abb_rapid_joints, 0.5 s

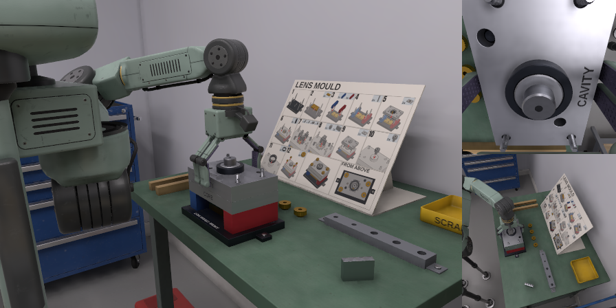R joints -79 109 59 133 55 98 31, 513 24 944, 0 0 -100, -100 5 0, 120. Torso joints 568. Base. Camera 76 -605 1188, 56 79 -24, 81 -58 -4
MoveAbsJ [-78.8,109.4,59.2,132.7,54.8,97.7,31.4], vmax, fine, tool0;
g_MoveTo 119.7;
Set_torso [568.0];
Set_base [0.0,0.0,0.0];

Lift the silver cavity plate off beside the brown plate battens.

MoveAbsJ [-78.9,109.0,59.8,133.3,55.4,97.1,31.3], vmax, fine, tool0;
g_MoveTo 79.8;
Set_base [0.0,0.2,0.0];
